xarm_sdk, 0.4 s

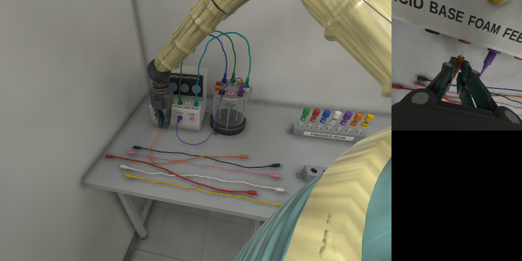R 804 91 79, -5 4 -100, -47 -88 -1, 12. Base. Camera 134 133 602, 73 -20 -66, -27 -96 -1
arm.set_servo_cartesian([803.8, 90.7, 79.3, -179.3, 3.7, -28.2])
arm.set_gripper_position(92)
base.move(0.0, 0.0, 0.0)

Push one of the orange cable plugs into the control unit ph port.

arm.set_servo_cartesian([821.0, 85.4, 79.7, -179.8, 3.5, -27.7])
arm.set_gripper_position(2)
